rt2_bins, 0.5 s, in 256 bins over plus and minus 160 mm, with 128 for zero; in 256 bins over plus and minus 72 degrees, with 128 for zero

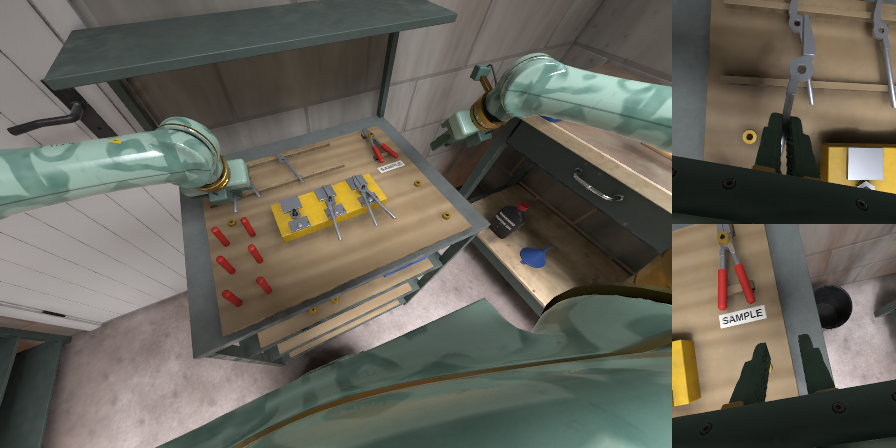R 511 -449 126, 51 3 -86, 5 -100 0, 30. L 562 67 95, 46 -5 -89, -12 -99 0, 7. Base. Camera 157 -26 482, 52 -20 -83, -36 -93 0

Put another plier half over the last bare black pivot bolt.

0 128 128 128 128 128 128 185 57 74 124 128 128 127 255 128 128 128
